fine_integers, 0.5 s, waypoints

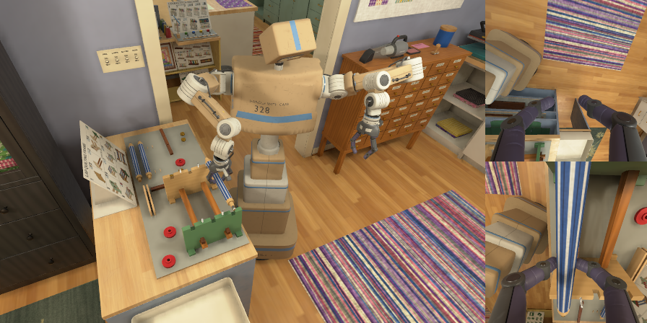R 398 -246 212, -19 -10 -98, 42 -91 1, 20, tips 0 -18 145, 0 19 146. L 320 353 319, 17 0 -99, 79 60 14, 34, tips 0 26 146, 0 -25 147. Base. Camera 1233 -165 1116, -73 1 -69, -1 100 3
39762,-24631,21235,29993,6679,-3167,2043,0,-1843,14524,0,1860,14568,31974,35331,31922,13344,26702,1121,3447,0,2609,14589,0,-2498,14657,0,0,0

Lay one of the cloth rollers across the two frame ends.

39730,-24488,19781,30011,6920,-3151,551,0,1075,13055,0,-2201,12109,31963,35238,31952,13348,26703,1132,3445,0,2608,14587,0,-2484,14659,2,3,1
